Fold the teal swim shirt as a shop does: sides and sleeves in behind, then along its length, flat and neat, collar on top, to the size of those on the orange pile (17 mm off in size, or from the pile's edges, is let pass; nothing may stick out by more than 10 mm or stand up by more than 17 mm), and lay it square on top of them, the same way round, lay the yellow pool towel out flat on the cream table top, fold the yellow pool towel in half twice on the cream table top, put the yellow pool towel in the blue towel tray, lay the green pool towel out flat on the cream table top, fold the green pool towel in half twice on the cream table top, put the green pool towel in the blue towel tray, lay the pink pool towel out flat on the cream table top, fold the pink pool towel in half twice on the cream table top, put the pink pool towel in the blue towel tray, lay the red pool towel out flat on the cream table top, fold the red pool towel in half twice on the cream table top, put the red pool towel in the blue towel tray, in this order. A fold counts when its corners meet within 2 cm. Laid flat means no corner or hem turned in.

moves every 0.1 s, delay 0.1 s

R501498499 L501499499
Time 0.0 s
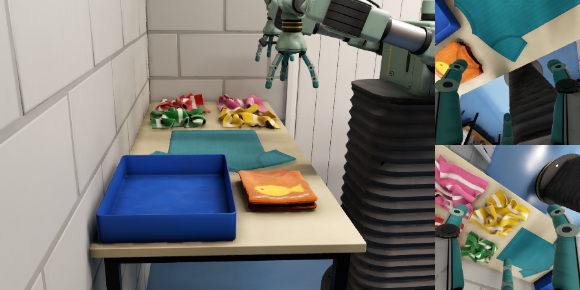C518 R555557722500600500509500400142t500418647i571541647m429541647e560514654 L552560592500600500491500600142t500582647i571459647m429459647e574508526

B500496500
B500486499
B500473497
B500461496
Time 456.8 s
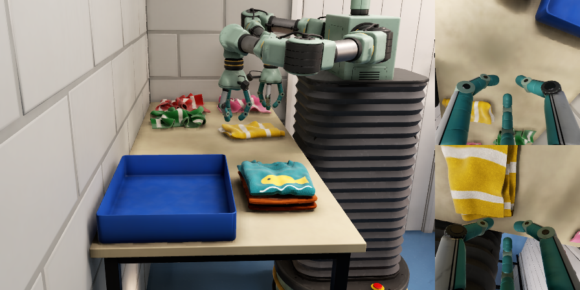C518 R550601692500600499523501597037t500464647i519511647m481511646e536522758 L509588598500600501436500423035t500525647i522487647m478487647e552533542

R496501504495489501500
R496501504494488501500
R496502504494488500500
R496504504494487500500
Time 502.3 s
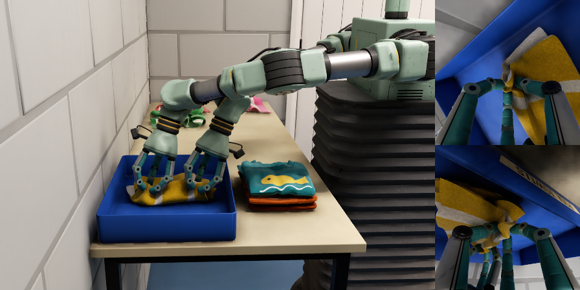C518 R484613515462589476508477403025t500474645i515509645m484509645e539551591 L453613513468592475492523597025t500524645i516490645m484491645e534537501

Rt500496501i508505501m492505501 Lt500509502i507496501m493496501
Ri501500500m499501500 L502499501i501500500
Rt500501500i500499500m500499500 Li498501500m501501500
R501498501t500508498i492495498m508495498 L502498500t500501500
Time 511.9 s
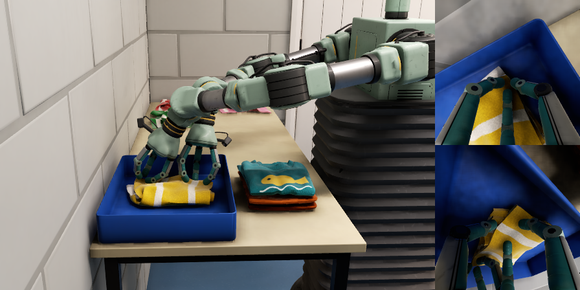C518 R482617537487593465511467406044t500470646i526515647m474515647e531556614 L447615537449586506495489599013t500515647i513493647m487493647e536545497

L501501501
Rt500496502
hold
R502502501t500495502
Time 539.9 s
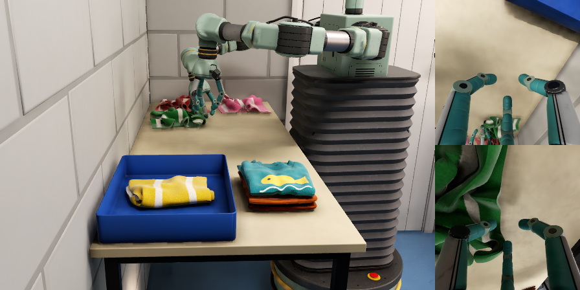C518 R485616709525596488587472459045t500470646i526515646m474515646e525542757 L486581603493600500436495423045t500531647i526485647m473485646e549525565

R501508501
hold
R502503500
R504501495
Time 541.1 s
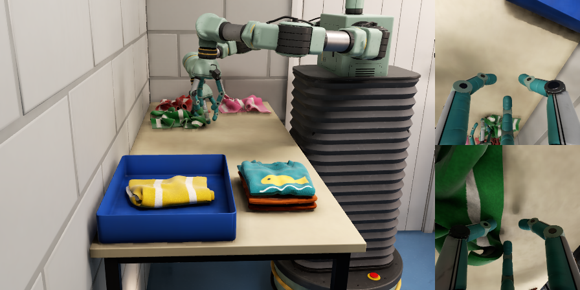C518 R488619700525596488587473459045t500470646i526515646m474515646e524544752 L486581604493600500436495423045t500531647i526485647m473485646e549525565

R514500466
R515500465
R517500464
R518500464t500498501
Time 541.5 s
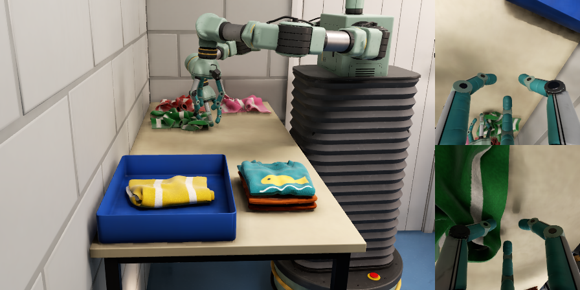C518 R491619689524596488587473459045t500469647i526515646m474515646e523545747 L486581604493600500436495423045t500531647i526485647m473485646e549525565

R520500463
R521500463
R522500463t500499501
R523500464
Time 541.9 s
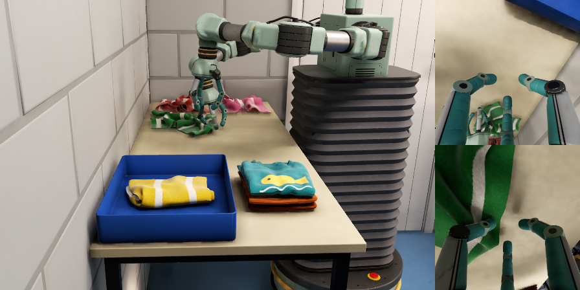C518 R496619678525596488587473459046t500469647i526515646m474515646e522546741 L486581603493600500436495423045t500531647i526485647m473485646e549525565

R525500465
R526500466
R528500468
R529500469t500500499
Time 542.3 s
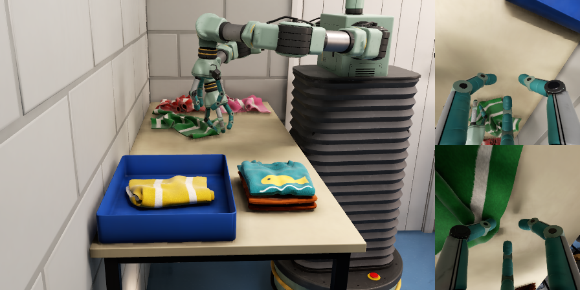C518 R503619667524596488587473459046t500469647i526515646m474515646e521547734 L486581603493600500436495423045t500531647i526485647m473485646e549525565

R530500472
R531500474
R531500476
R531500479t500501500
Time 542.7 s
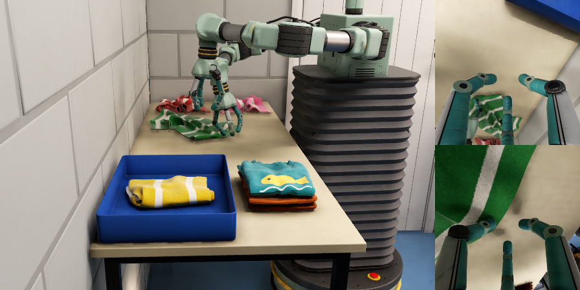C518 R511619657525596489587473459046t500469646i526515646m474515646e521548729 L486581603493600500436495423045t500531647i526485647m473485646e549525565

R531500481
R531499485t500501501
R532499487
R532500489
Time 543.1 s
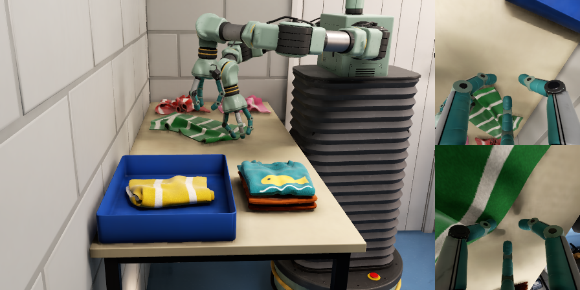C518 R521619651525596488587473459045t500470646i526515646m474515646e522550725 L486581603493600500436495423045t500531647i526485647m473485646e549525565

R531500492
R529500494
R528500496
R526500497t500499500
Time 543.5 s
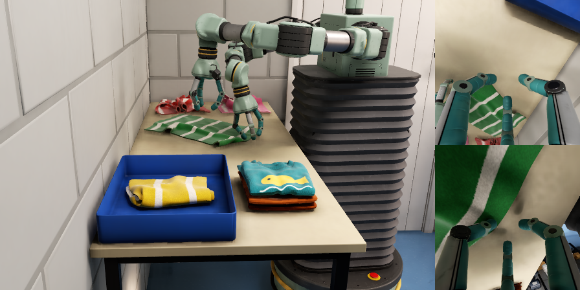C518 R530619647525596488587473459045t500470647i526515646m474515646e522552723 L486581603493600500436495423045t500531647i526485647m473485646e549525565

R523500498
R517500500
hold
hold
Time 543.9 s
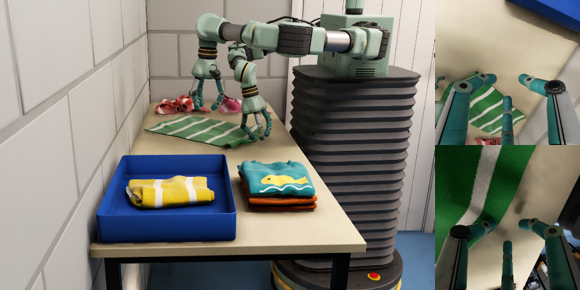C518 R537619646525596488587473459045t500469647i526515646m474515646e522553723 L486581603493600500436495423045t500531647i526485647m473485646e549525565

hold
hold
R501494502 L501499501500502500500
R501489502 L502500502501503500500
R500483502 L502501502502505499500
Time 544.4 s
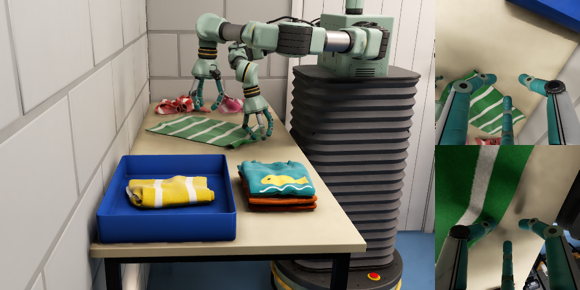C518 R538619646525596488587473459045t500469647i526515646m474515646e522553723 L486581603493600500436495424045t500531647i526485647m473485646e549525565

R499481503 L503501502503506499500
R496481506500500501500 L503501503503507499500
R494482510501500501500 L503502503503508499500
R489483516502500502500 L503503504503509498500
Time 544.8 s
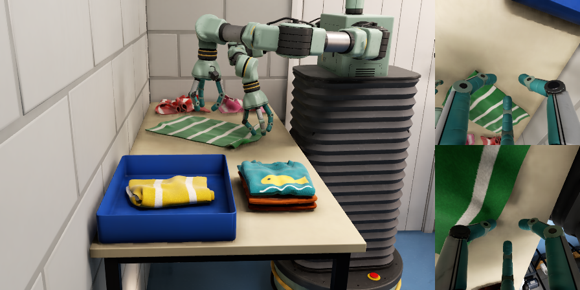C518 R538614647525596488587473459045t500469647i526515646m474515646e522550724 L487581604494600503431498428045t500531647i526485647m473485646e549525564

R485484521503501504500 L503504504503510498500
R479485526503501505500 L503504505503511498500
R476487530503502506500 L503505505502512498500
R472488531503502506500 L503506505502513499500
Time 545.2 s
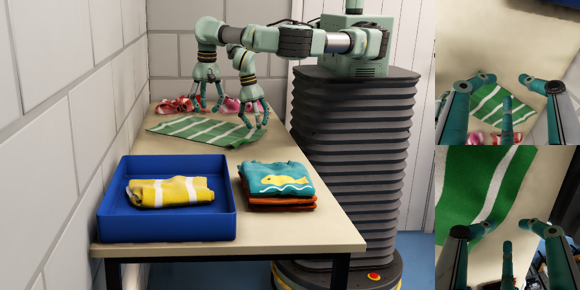C518 R533609652521597491588477458045t500469647i526515646m474515646e521544728 L487583605497600507424502435045t500531647i526485647m473485646e549526564

R470489531503502507500 L503507506502513499500
R469490530502502507500 L503507507502514499500
R468491530501502507500 L503507508502514499500
R466491530501503507500 L504508509502515500500
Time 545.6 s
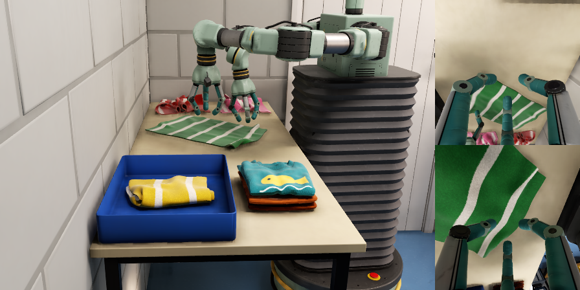C518 R524606662514599493588484455045t500469647i526515646m474515646e521539736 L488585606500600509415504447045t500531647i526485647m473485646e549528565

R464492531500503507500 L506508510503515501500
R462492531500504508500 L507509511503515501500
R461493531500504508500 L508509512503515502500
R459493530500504508500 L509509513504516502500
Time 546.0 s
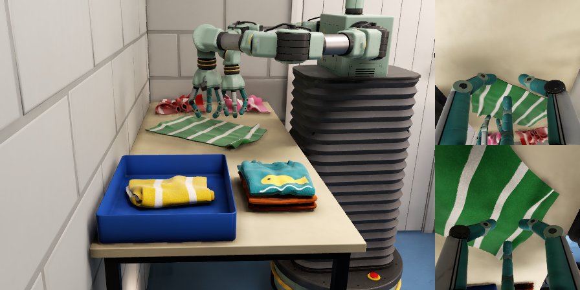C518 R512604671507600493587491452045t500469647i526515646m474515646e521535744 L489588609501599512408506462045t500531647i526485647m473485646e549529565

R457493529500504509500 L510509514504516502500
R456494526500505509500 L511509516504516502500
R457495523500505509500 L512510517504516503500
R457496518499505508500 L512510517504516503500
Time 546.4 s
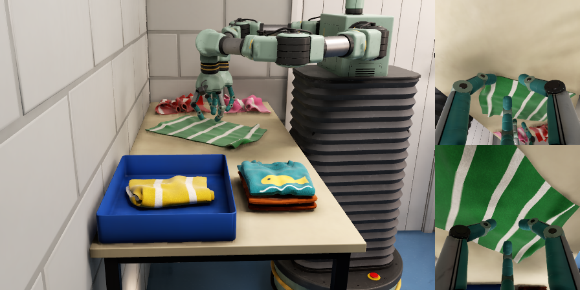C518 R498602680497600493586499448045t500469647i526515646m474515646e523532750 L492592614502599516402505478045t500531647i526485647m473485646e549532564

R458496514499505509500 L512510517504515503500
R459497509499504508500 L512511518504515503500
R460497504499504508500 L512512519504515503500
R461498498499504508500 L511512519504515503500
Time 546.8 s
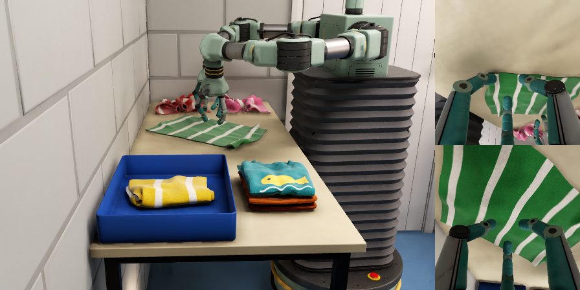C518 R484601685488599492583506444045t500469647i526515646m474515646e523532752 L495596619501598520400502496045t500531647i526485647m473485646e550535563

R462498494499503508500 L510513520503514503500
R464499490498503508500 L509514520503514503500
R465499488497503507500 L508514520503513503500
R467499485496503507500 L507515520503513503500
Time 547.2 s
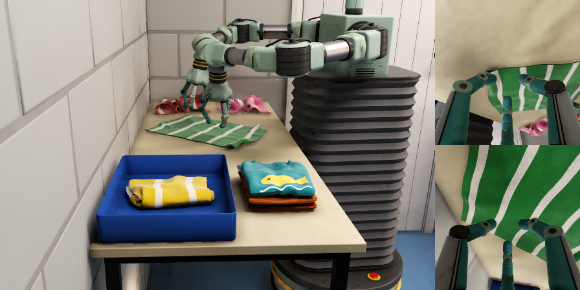C518 R471601684480598492580511441045t500469647i526515646m474515646e522533747 L498600625502597523401499512045t500531647i526485647m473485646e549539564

R468499484496503507500 L507516521503512503500
R470499482496502507500 L506517522503511503500
R471499481496502506500 L506519522502510503500
R474500480496502506500 L505518521502510503500
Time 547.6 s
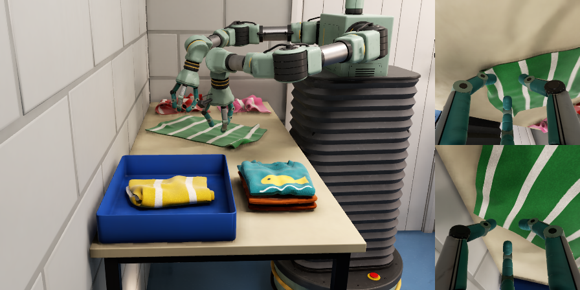C518 R460601679473596489577514438045t500469647i526515646m474515646e521536740 L500605632502597526403495525045t500531647i526485647m473485646e548543566

R476500480496502506500 L504518521502509502500
R478499480496501505500 L504516519502508502500
R480499482497501505500 L503515518502507502500
R483499483497501504500 L503514516502506502500
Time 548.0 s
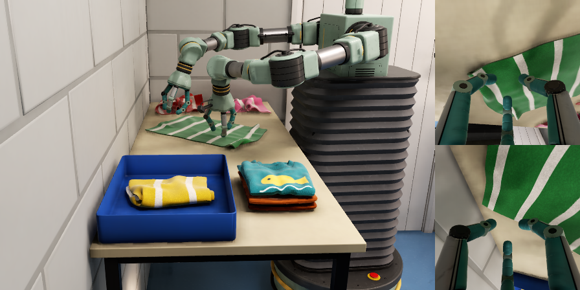C518 R451601672467593485575516436045t500469647i526515646m474515646e520538731 L501611638502596528407492535045t500531647i526485647m473485646e547547570

R487499485 L503511513501505502500
R492499490498501502500 L502507509
R496499495 L502503506500502501500
hold
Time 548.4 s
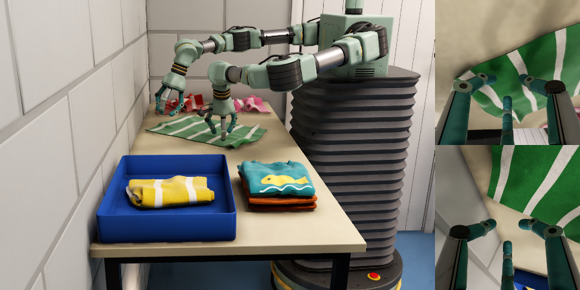C518 R446601667464592483574517435045t500469647i526515646m474515646e520540724 L502616642502596529409490540045t500531647i526485647m473485646e546550572

hold
hold
hold
L501501500
L501505500
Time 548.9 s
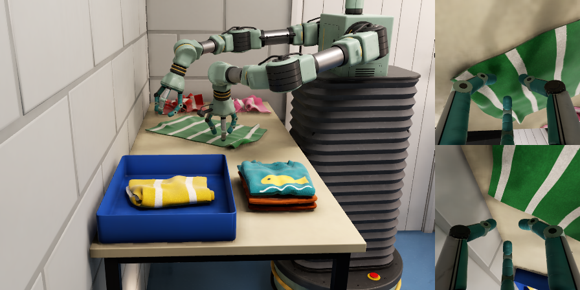C518 R445602667464592483573517434045t500469647i526515646m474515646e520540723 L502616643502596529409490541045t500531647i526485647m473485646e546550573

L501508500
L501508501
L501506501
L501504500
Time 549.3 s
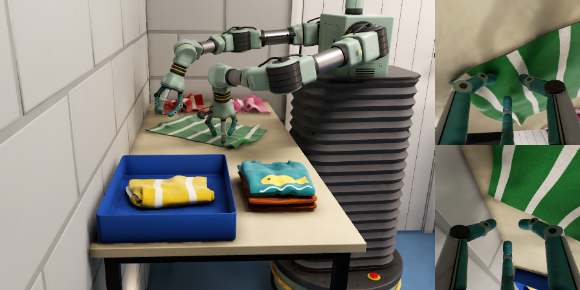C518 R445602667464592483573517434045t500469647i526515646m474515646e520540723 L502618643502596529409490541045t500531647i526485647m473485646e546552573

L500502501
R502498501 L498501503
L495500505
L492500507i502500500
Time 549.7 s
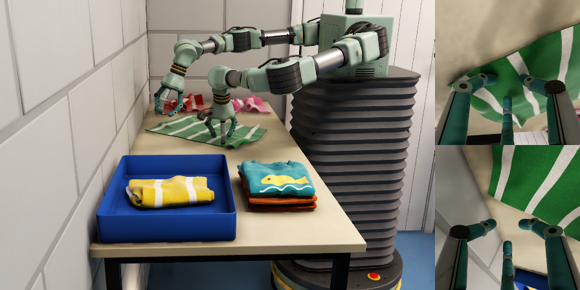C518 R445602667464592483573517434045t500469647i526515646m474515646e520540723 L501619643502596529409490541045t500531647i525485646m473485646e546552573

L490499508i502500501
L489499509i503500501
L488499509
L488500509i503500501
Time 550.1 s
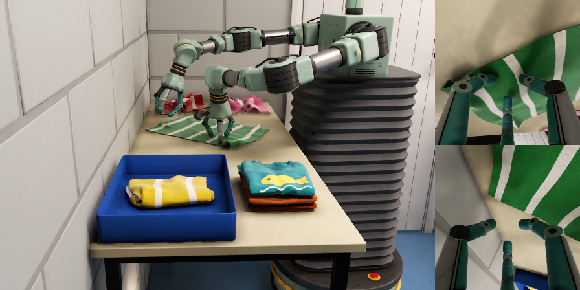C518 R445602667464592483573517434045t500469647i526515646m474515646e520540723 L498619645502596529409490541045t500531647i525484646m473485646e544552576

L488500509
L488499509i504500501
L489499508
L490499508
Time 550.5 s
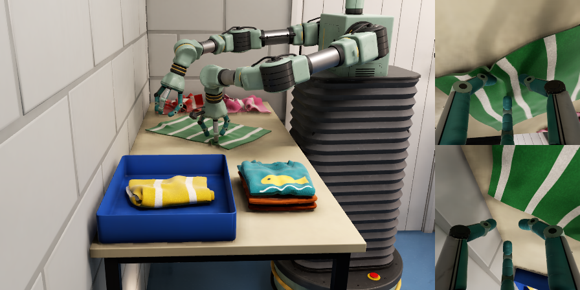C518 R445601667464592483573517434045t500469647i526515646m474515646e520540723 L494619648502596529409490541045t500531647i525484646m473485646e542552581

L493500506i504501501
hold
hold
hold
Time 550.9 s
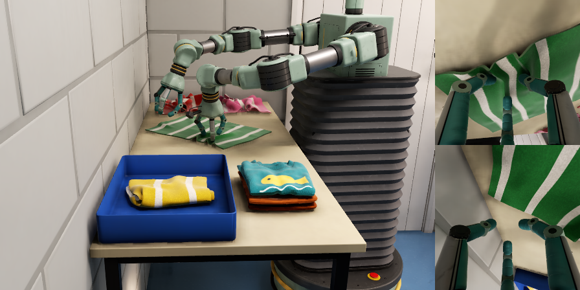C518 R445601667464592483573517434045t500469647i526515646m474515646e520540723 L492619650502596529409490541046t500531647i526484646m473485646e540552584

L500500501
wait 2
R502501500 L501496501i503501502
R503503500 L502492500
R503505499 L503487500
R504507499 L504484499
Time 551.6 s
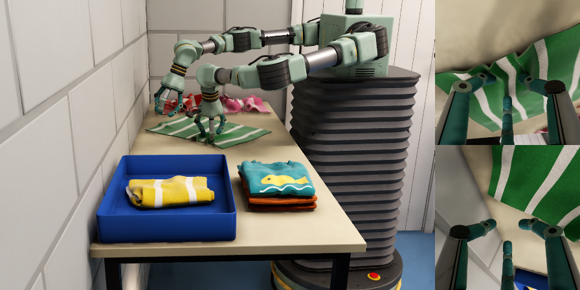C518 R445602667464592483573517434045t500469647i526515646m474515646e520540723 L491619650502596529409490541046t500531647i527485647m473485646e540551584

R504509499 L505484498i499500499
R504510500 L506486496i498500499
R503511500 L506488491
R502512501 L506491486i498499499
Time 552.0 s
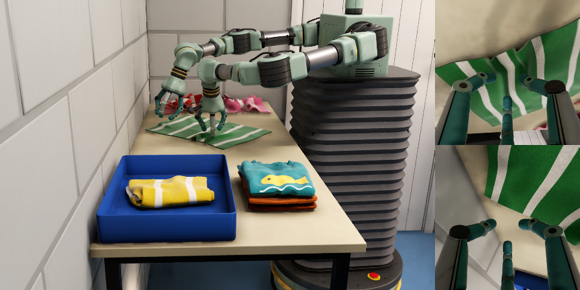C518 R446605666464592483573517434045t500469647i526515646m474515646e521542723 L492615649502596529409490541046t500531647i528485647m473485646e540549582

R502513500 L507493481
R502513501 L508495479
R502513501 L508497481
R502512501 L509500484
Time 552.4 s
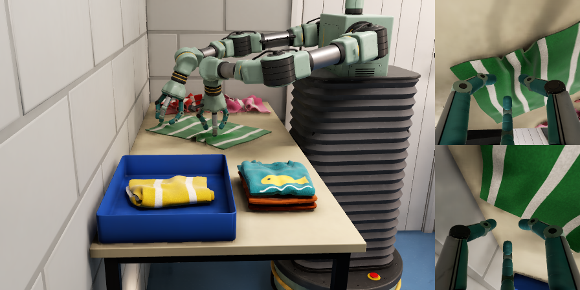C518 R446610666464592483574517434045t500469647i526515646m474515646e521545722 L494612644502596529409490541045t500531647i526485647m473485646e542547577

R502511501 L509505489
R502510501 L510509492
R502508501 L509510495
R502506501 L508509497
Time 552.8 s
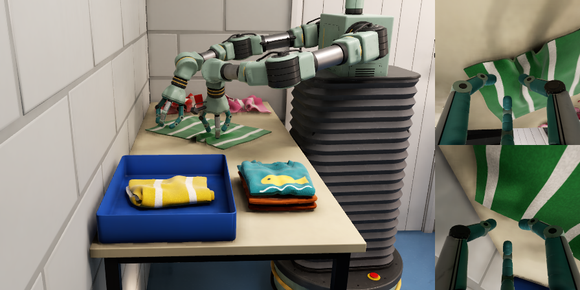C518 R446614666464592483573517434045t500469647i526515646m474515646e521547721 L497614640502596529409490541045t500531647i526484646m473485646e545548573

L506506499
hold
R502499501
hold
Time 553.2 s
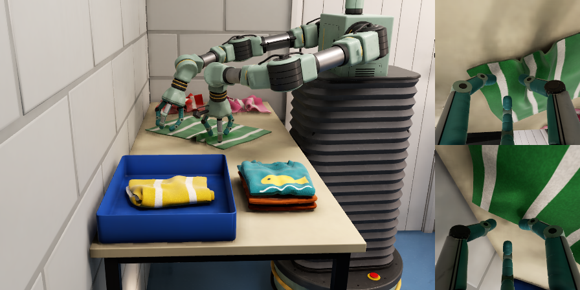C518 R446616666464592483573517434045t500469647i526515646m474515646e522549720 L498616639502596529409490541045t500531647i526484646m473485646e546550571

hold
hold
hold
R503498502
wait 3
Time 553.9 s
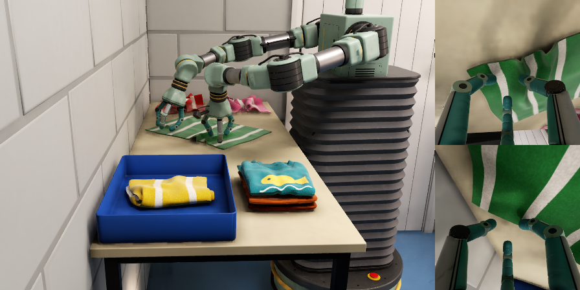C518 R446616666464592483573517434045t500469647i526515646m474515646e522549721 L499616639502596529409490541045t500531647i526484646m473485646e546550571

hold
R502500501 L501501501
R502504501 L501505501
R502508501 L501507501
R502508501 L501507500
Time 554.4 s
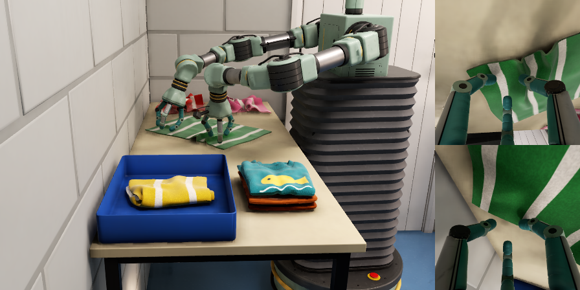C518 R446616666464592483573517434045t500469647i526515646m474515646e522549721 L499617639502596529409490541045t500531647i526484646m473485646e546550571

R502507501 L501505500
L501504500
R502502501 L503502499i501500500
R501502502i501500501 L506502497
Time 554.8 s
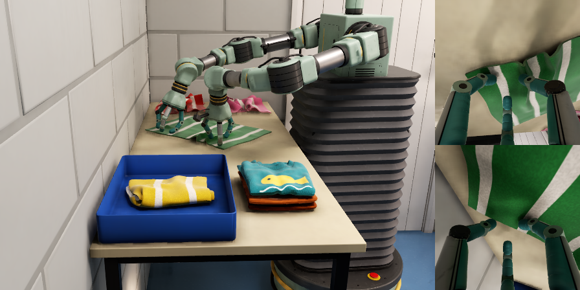C518 R446619666464592483573517434045t500469647i526515646m474515646e522550720 L499619638502596529409490541045t500531647i525485646m473485646e546551572

R501501502 L510500494
L512500492i502499501
Ri503501502 L515500491i503498502
R502500501500500501500i504501502 L516500491
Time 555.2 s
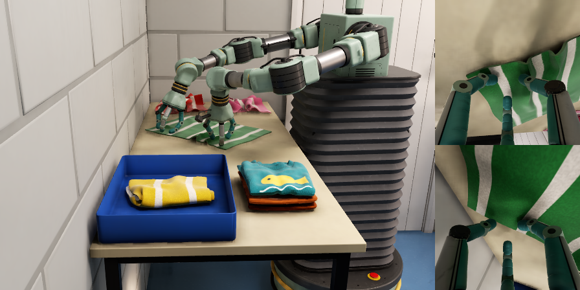C518 R446619667464592483574517434044t500469647i524515645m474515646e522551720 L501620637502596529409489541044t500531647i525486645m473485646e548552570

R502500500 L517500491i503497502
R503500499i505501502 L518500491i504496502
R504500497i505502502 L519500492
R505500494i505502502 L520500492i505495502
